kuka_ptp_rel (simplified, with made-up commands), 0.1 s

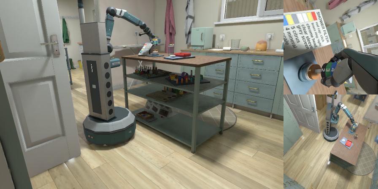R joints 30 6 111 20 -36, 524 -276 953, -1 -41 -91, 100 -3 0, 46, tips 15 14 124, 21 75 125, 4 76 125. Torso joints 460. Base. Camera -1295 -1373 1050, 77 55 -30, 57 -82 -4

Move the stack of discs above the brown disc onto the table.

PTP_REL {A1 0.07, A2 -0.70, A3 -1.63, A4 2.33, A5 -0.05}
GRIP(31.5)
